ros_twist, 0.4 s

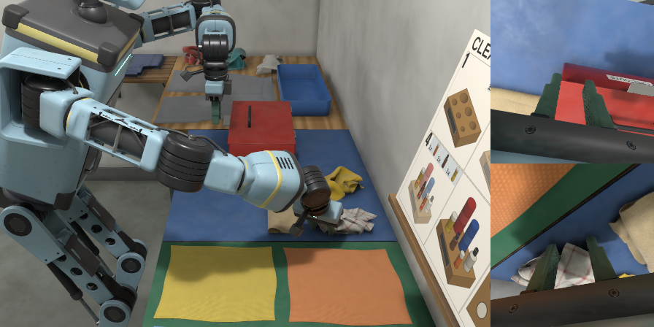R 667 -192 18, 24 43 -87, -88 47 -1, 37. L 384 108 195, -1 -1 -100, 6 100 -1, 29. Base. Camera 473 -1208 769, 0 87 -48, 100 0 0

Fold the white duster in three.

right_twist: {linear: {x: 0.008, y: 0.007, z: 0.000}, angular: {x: 0.00, y: 0.00, z: 0.00}}
right_gripper: {position: 0.018}
left_twist: {linear: {x: 0.000, y: 0.000, z: 0.000}, angular: {x: 0.00, y: 0.00, z: 0.00}}
left_gripper: {position: 0.029}
cmd_vel: {linear: {x: 0.000, y: 0.000}, angular: {z: 0.000}}
